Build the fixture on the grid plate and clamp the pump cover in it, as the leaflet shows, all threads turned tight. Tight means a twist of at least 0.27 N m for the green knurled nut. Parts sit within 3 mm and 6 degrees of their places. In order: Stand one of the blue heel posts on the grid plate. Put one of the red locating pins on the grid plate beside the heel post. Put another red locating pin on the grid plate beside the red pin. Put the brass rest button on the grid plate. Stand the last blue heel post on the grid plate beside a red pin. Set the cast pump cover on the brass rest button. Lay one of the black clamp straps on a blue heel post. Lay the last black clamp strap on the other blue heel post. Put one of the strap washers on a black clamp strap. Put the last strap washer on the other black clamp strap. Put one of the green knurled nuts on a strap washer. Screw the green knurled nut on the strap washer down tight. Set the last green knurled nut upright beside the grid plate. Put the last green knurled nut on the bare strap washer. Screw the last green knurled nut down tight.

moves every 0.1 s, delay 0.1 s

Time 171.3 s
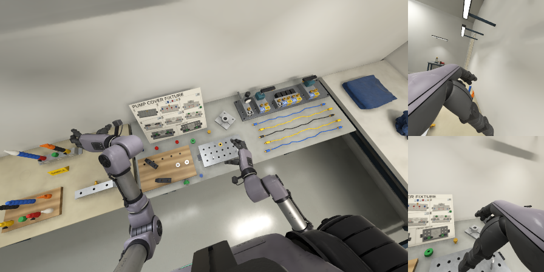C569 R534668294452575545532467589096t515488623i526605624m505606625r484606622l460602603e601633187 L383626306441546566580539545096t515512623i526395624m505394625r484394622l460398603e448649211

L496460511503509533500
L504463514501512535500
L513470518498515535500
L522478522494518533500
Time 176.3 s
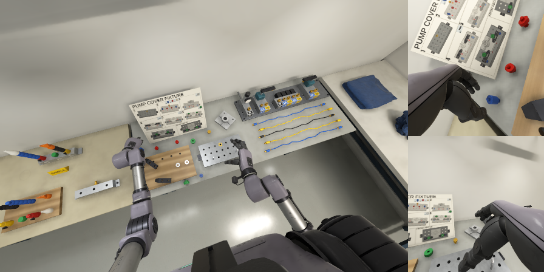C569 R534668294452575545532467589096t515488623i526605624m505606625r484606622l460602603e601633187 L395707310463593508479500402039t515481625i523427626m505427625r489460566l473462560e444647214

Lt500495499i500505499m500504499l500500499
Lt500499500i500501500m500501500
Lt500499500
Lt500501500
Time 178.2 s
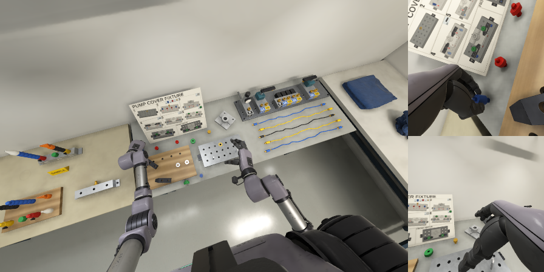C569 R534668294452575545532467589096t515488623i526605624m505606625r484606622l460602603e601633187 L396718310463593508479500402018t515472624i522439625m505439626r489460566l473462560e444646217

Lt500495499i500503499m500501499l500500499
Lt501487497i499506499m500503498r500500498l500500498
Lt501488497m500502498r500500497l500500497
Lm500504498
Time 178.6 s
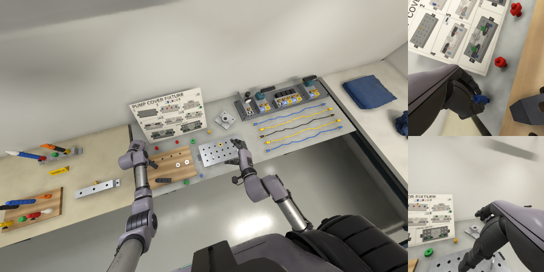C569 R534668294452575545532467589096t515488623i526605624m505606625r484606622l460602603e601633187 L396718310463593508479500402016t515471624i522440625m505440625r489460565l473462559e444646217

Lt501490498i500506498m500505498r500500497l500500498
Lt501488497i499507497m500507497r500500497l500500498
L500499498l500500498
L502494492t501486496i499508497r500500497l500500498
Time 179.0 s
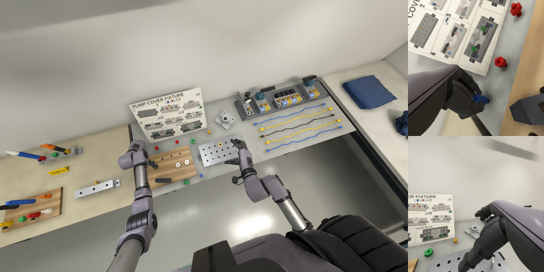C569 R534668294452575545532467589096t515488623i526605624m505606625r484606622l460602603e601633187 L396718310463593508479500402015t515470624i522440625m505440625r489460561l473462556e444646217

L505488484l500500498
L509481474m500507497r500499497l500499498
L511475466t501484496l500499498
L511473463t501483495i499509498m500508497r500499498l500499498
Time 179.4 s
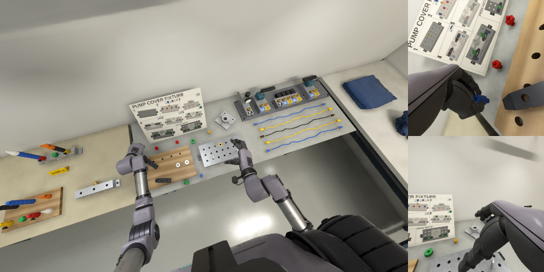C569 R534668294452575545531467589096t515488623i526605624m505606625r484606622l460602603e601633187 L399711302463593508479500402015t515470624i522440625m505440625r488459558l473462553e446649208

L511473464t502482494i499510497m500509496r500499499l500499498
L509479471r500499499
L507486480r500499499l500499499
L503492491r500499499
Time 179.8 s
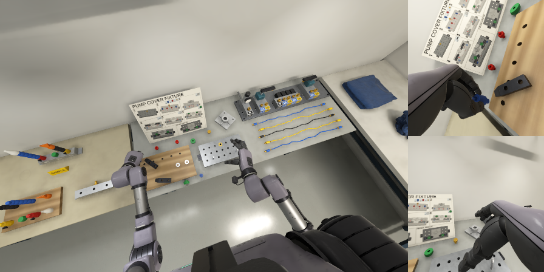C569 R534668294452575545531467589096t515488623i526605624m505606625r484606622l460602603e601633187 L403702289463593508479500402014t515470624i522440625m505440625r488458556l472461551e450651191

hold
hold
L500500500
hold
B501495500
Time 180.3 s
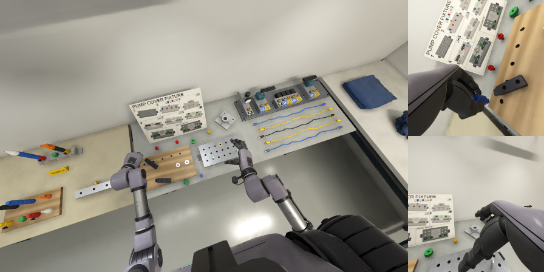C569 R534668294452575545532467589096t515488623i526605624m505606625r484606622l460602603e601633187 L403700286463593508479500402014t515470624i522440625m505440625r488457556l472460551e451652188

B503487500
B505477500
B507468500
B509459501
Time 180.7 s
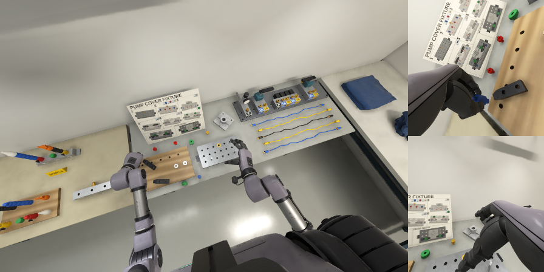C569 R530666295453575546533467588096t515488623i526605624m505606625r484606622l460602603e596631186 L400698289464593509478500403014t515470624i522440625m505440625r488457556l472460551e445650190

B511451501
B512445500
B513441500
B514436501
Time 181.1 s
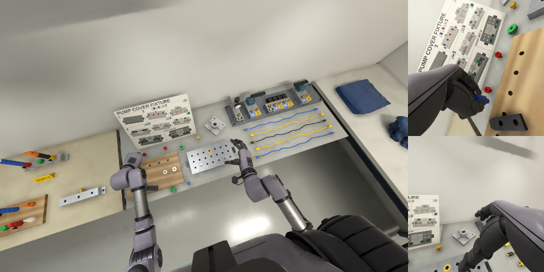C569 R536673293452575545532467589096t515488623i526605624m505606625r484606622l460602603e602638185 L406705286464593508478500402014t515470624i522440625m505440625r488457556l472460551e452657188

B515435501
B516432501
B515432500
B514433500
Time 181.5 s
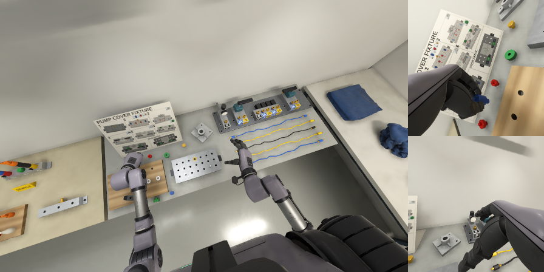C569 R538669294453575546533467589096t515488623i526605624m505606625r484606622l460602603e603634186 L407701289464593509478500403014t515470624i522440625m505440625r488457556l472460551e453652190

B514436501
B514441501
B512447500
B511452500
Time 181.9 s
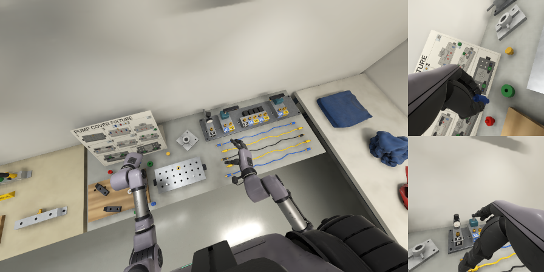C569 R537667294452575545532467589096t515488623i526605624m505606625r484606622l460602603e604633187 L407699287464593508479500402014t515470624i522440625m505440625r488457556l472460551e453651189

B509461500
B507469501
B505477501
B503486500
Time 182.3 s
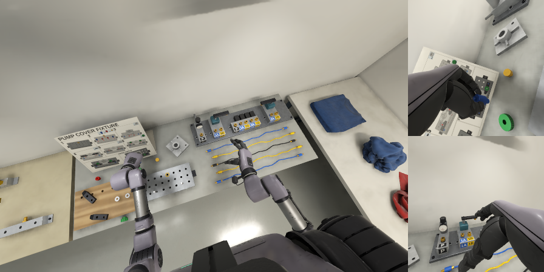C569 R536668295452575545532467589096t515488623i526605624m505606625r484606622l460602603e602634187 L405701289464593508478500402014t515470624i522440625m505440625r488457556l472460551e452652190

hold
hold
hold
hold
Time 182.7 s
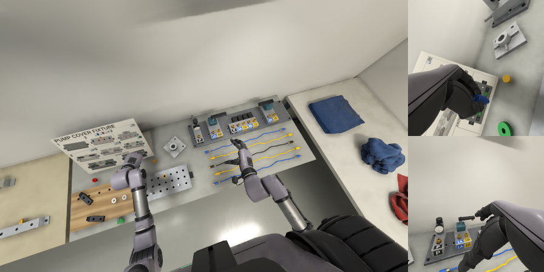C569 R535668294452575545533467589096t515488623i526605624m505606625r484606622l460602603e601633186 L404700289463593508478500402014t515470624i522440625m505440625r488457556l472460551e450651190

hold
hold
L503500490500498500500
L506502480500497500500
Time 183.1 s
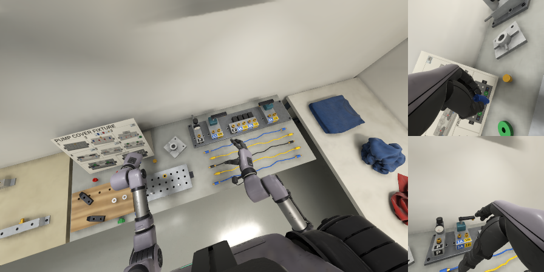C569 R532667292452575545532467589096t515488623i526605624m505606625r484606622l460602603e599633184 L402700286464593508479500402014t515470624i522440625m505440625r488457556l472460551e449651187

L510504467500495500500
L512504459500493500500t501483495i499511496
L513504455500493500500
L513504453500493500500
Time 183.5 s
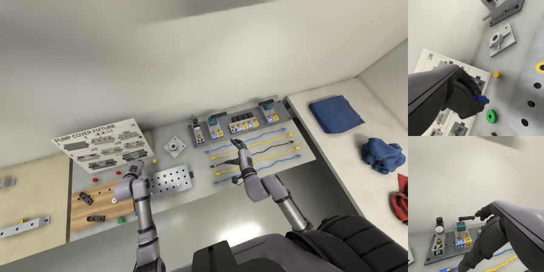C569 R532667292452575545532467589096t515488623i526605624m505606625r484606622l460602603e599633185 L406701273463593506486500401014t515470624i522440625m505440625r488457556l472460551e454650175

L513505453500493500500
L513505454500492500500
L513505454500492500500
L513506457500493500500
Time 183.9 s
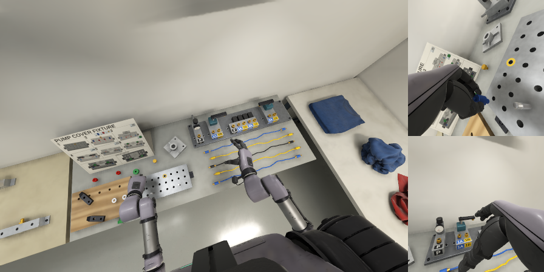C569 R532667292452575545532467589096t515488623i526605624m505606625r484606622l460602603e599633185 L411703253463593502497501400014t515470624i522441625m505440625r488457556l472460551e462645157

L508511471500496500500
L504515485499498500500
L501510496
hold
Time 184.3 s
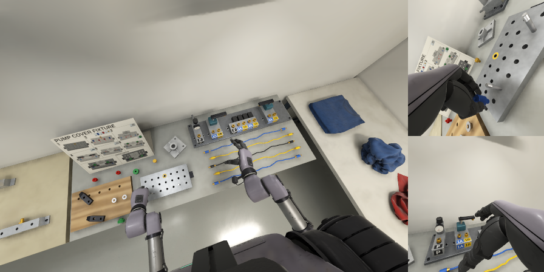C569 R534670292453575545533467589096t515488623i526605624m505606625r484606622l460602603e600635184 L417709240463593499503500400014t515470624i522441625m505440625r488457556l472460551e468642148

hold
hold
hold
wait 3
L500504501501500498500
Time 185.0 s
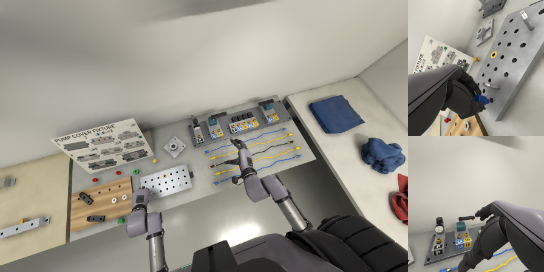C569 R532667292452575545532467589096t515488623i526605624m505606625r484606622l460602603e599633184 L415708239463593499504500400014t515470624i522441625m505440625r488457556l472460551e468639147

L500506502502500496500
L499505501
hold
L500502500
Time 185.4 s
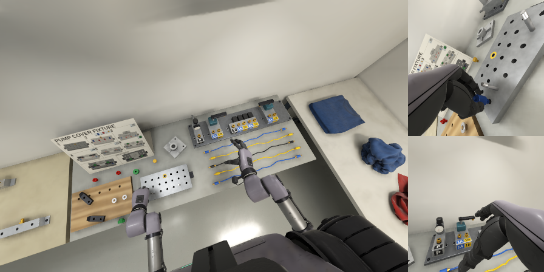C569 R532667292452575545532467589096t515488623i526605624m505606625r484606622l460602603e599633184 L415710239466594500504502400014t515470624i522441625m505440625r488457556l472460551e466640147

L501503501
L500504501
L500504500
Lt503482495m500508497
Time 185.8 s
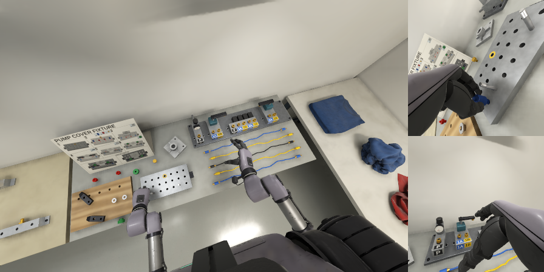C569 R532667292452575545532467589096t515488623i526605624m505606625r484606622l460602603e599633184 L415711240466594500504502400014t514470624i521441625m505440625r488457556l472460551e466640148

hold
hold
L500503500
L500506500t502486496i499508497m500506497
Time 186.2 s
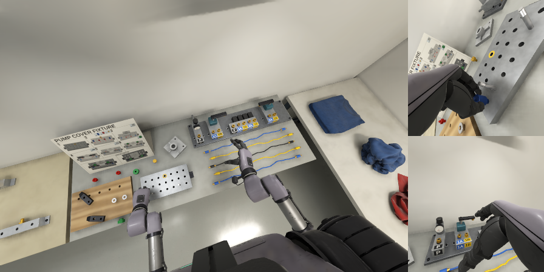C569 R532667292452575545532467589096t515488623i526605624m505606625r484606622l460602603e599633184 L415712240466594500504502400014t515470624i521441625m505441625r488457556l472460551e466640148

L500506501t500495499i500503499m500502499
L500506501t500501500i500499500m500499500
hold
L500501500i500499500m500499500
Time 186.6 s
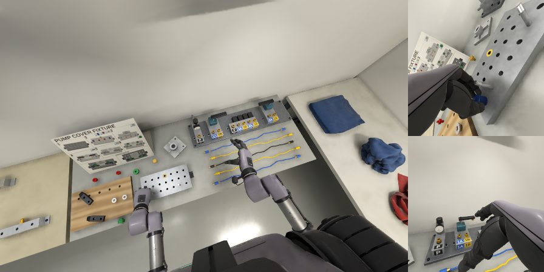C569 R532667292452575545532467589096t515488623i526605624m505606625r484606622l460602603e599633184 L415715240466594500504502400017t515472625i522440625m505440626r488457556l472460551e466641149

Lt500500499i500499500m500499500
Lt500502500i500497500m500497500
Lt500506500i501492500m500492500r500501503l500501502
Lt500507500i501491500m500491500r500501505l501502505
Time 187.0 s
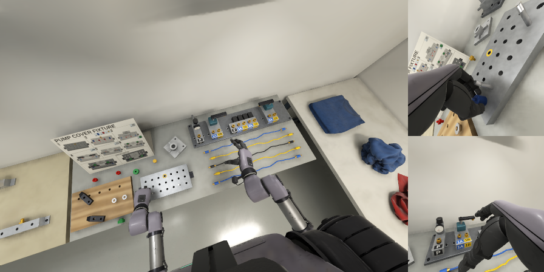C569 R532667292452575545532467589096t515488623i526605624m505606625r484606622l460602603e599633184 L416715240466594500504502400021t515474624i522438625m505437626r488457556l472460551e466641149

Lt500504500r500501505l501502506
Lt501500500r500501505l500501505
Lt500498500r500501505l500500504
Lr500501504
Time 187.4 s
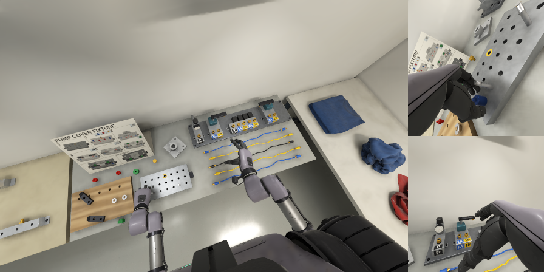C569 R532667292452575545532467589096t515488623i526605624m505606625r484606622l460602603e599633184 L415715240466594500504502400034t515478624i523430625m505429626r489459562l473462557e466641149

Lr500501503
hold
hold
L499488500
L496477502500501500500t500501500i500498500m500499500
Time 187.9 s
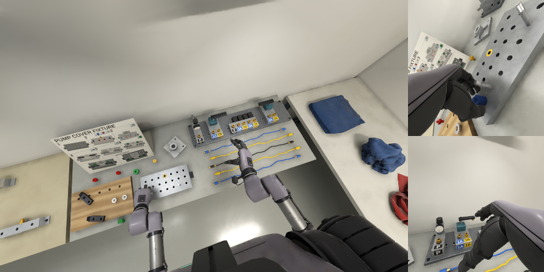C569 R532667292452575545532467589096t515488623i526605624m505606625r484606622l460602603e599633184 L415715240466594500504502400032t515477624i523430625m505429626r489460566l473462559e466641149

L481478511500505500500m500498500
L466485521500509501500i500498500
L455492526500512502500t500501500
L453497528500514501500
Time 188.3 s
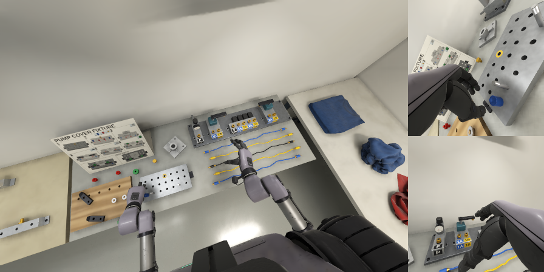C569 R534670292453575545533467589096t515488623i526605624m505606625r484606622l460602603e600635184 L409709245466594503496502400035t515478624i523428625m505428626r489460566l473462559e456643149

L453500527500513501500
L452500528500513502500
L453501528500514502500
L453501528500514501500
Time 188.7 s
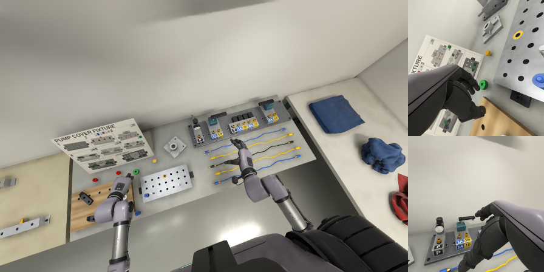C569 R532667292452575545532467589096t515488623i526605624m505606625r484606622l460602603e599633185 L387706256464593510477501403036t515478624i523428625m505427626r489460566l473462559e429641157

L452500528500513501500
L455500526500512502500
L469507519501509501500
L484513510501505500500
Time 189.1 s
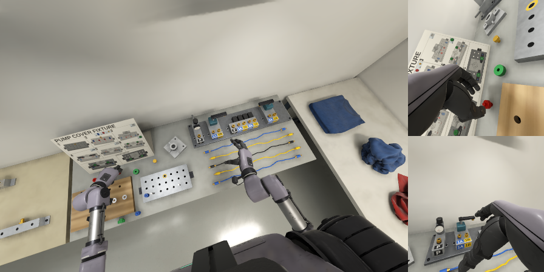C569 R532667292452575545532467589096t515488623i526605624m505606625r484606622l460602603e599633184 L367706268465592516458500409036t515479624i523428625m505427626r489460566l473462559e412638173

L495512504500503500500
hold
L500500500
hold
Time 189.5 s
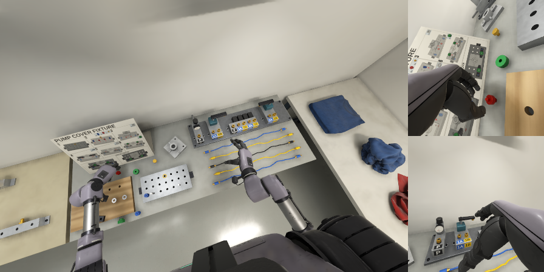C569 R532667292452575545532467589096t515488623i526605624m505606625r484606622l460602603e599633184 L363710271466592519453501412036t515479624i523428625m505427626r489460566l473462559e410638180

hold
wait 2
L500507500
L500514500
L501517500
